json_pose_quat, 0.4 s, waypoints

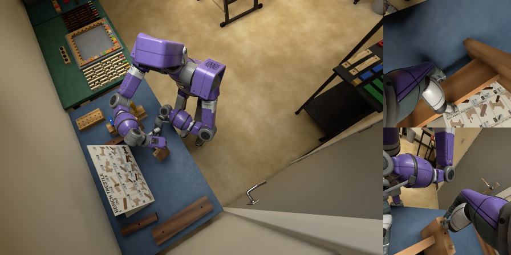R 419 86 996, 0 1 -100, -50 87 0, 0, tips 15 37 124, 16 56 125, 7 45 65, -10 42 58. L 411 -47 891, 97 -25 -1, 0 -1 100, 63, tips 15 -9 124, 21 -87 125, 4 -88 126, -13 -88 122. Base. Camera 585 457 2111, -29 -23 -93, -50 87 -6
{"right": {"position": [0.419, 0.086, 0.996], "rotation": [0.002, -0.259, 0.966, 0.002], "gripper": 0.000, "thumb": [0.015, 0.037, 0.124], "index": [0.016, 0.056, 0.125], "middle": [0.007, 0.045, 0.065], "ring": [-0.010, 0.042, 0.058]}, "left": {"position": [0.411, -0.047, 0.891], "rotation": [0.555, 0.563, 0.431, 0.435], "gripper": 0.063, "thumb": [0.015, -0.009, 0.124], "index": [0.021, -0.087, 0.125], "middle": [0.004, -0.088, 0.126], "ring": [-0.013, -0.088, 0.122]}, "base": [0.000, 0.000, 0.000]}

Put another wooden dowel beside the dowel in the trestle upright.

{"right": {"position": [0.419, 0.086, 0.993], "thumb": [0.015, 0.035, 0.124], "index": [0.016, 0.057, 0.125]}, "left": {"position": [0.411, -0.047, 0.892], "rotation": [0.556, 0.562, 0.430, 0.436], "gripper": 0.048, "thumb": [0.017, -0.057, 0.109], "index": [0.021, -0.057, 0.121], "middle": [0.004, -0.070, 0.123], "ring": [-0.012, -0.079, 0.121]}}
